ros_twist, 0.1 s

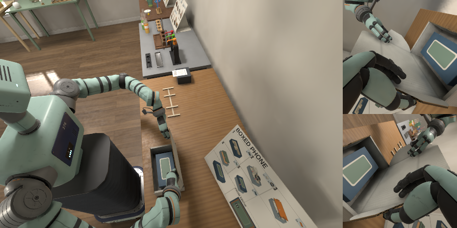R 500 -192 970, 28 14 -95, 2 99 16, 32, tips 12 15 105, 18 60 105, 4 59 105. L 498 44 970, 29 -14 -95, -4 99 -15, 32, tips 12 -15 105, 17 -59 105, 4 -59 105. Base. Camera 515 -382 1692, 2 61 -79, 98 -15 -9

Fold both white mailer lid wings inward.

right_twist: {linear: {x: 0.000, y: 0.000, z: 0.000}, angular: {x: 0.00, y: 0.00, z: 0.00}}
right_gripper: {position: 0.016}
right_thumb: {thumb_x: 0.000, thumb_y: 0.000, thumb_z: 0.000}
right_index: {index_x: 0.000, index_y: 0.000, index_z: 0.000}
right_middle: {middle_x: 0.000, middle_y: 0.000, middle_z: 0.000}
left_twist: {linear: {x: 0.000, y: 0.000, z: 0.000}, angular: {x: 0.00, y: 0.00, z: 0.00}}
left_gripper: {position: 0.011}
left_thumb: {thumb_x: 0.003, thumb_y: -0.023, thumb_z: -0.008}
left_index: {index_x: 0.000, index_y: 0.017, index_z: -0.005}
left_middle: {middle_x: 0.000, middle_y: 0.000, middle_z: 0.000}
cmd_vel: {linear: {x: 0.000, y: 0.000}, angular: {z: 0.00}}
